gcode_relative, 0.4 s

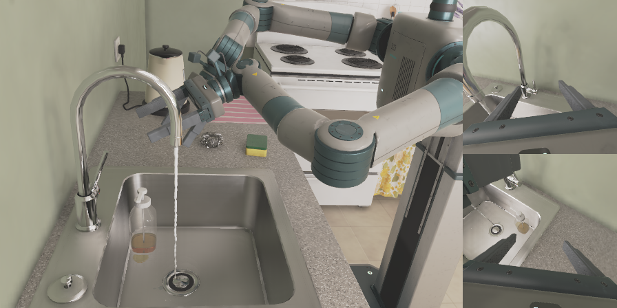R 746 42 1014, 51 25 -82, 44 -90 0, 125. L 806 208 1109, 89 26 -38, 33 -94 13, 100. Camera 717 1076 1478, -11 -89 -45, -99 9 7

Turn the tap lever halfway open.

M2
